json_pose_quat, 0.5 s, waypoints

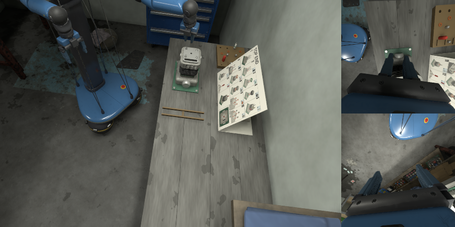R 217 -221 193, 10 0 -99, 0 100 0, 94. L 584 290 197, -1 23 -97, 95 30 6, 28. Base. Camera 1074 -620 1046, -26 44 -86, 78 62 8
{"right": {"position": [0.217, -0.221, 0.193], "rotation": [0.051, 0.000, 0.999, 0.000], "gripper": 0.094}, "left": {"position": [0.584, 0.290, 0.197], "rotation": [0.071, -0.586, -0.802, -0.089], "gripper": 0.028}, "base": [0.000, 0.000, 0.000]}

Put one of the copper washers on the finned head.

{"right": {"position": [0.218, -0.222, 0.192]}, "left": {"position": [0.536, 0.323, 0.132], "rotation": [0.121, -0.694, -0.699, -0.125]}}
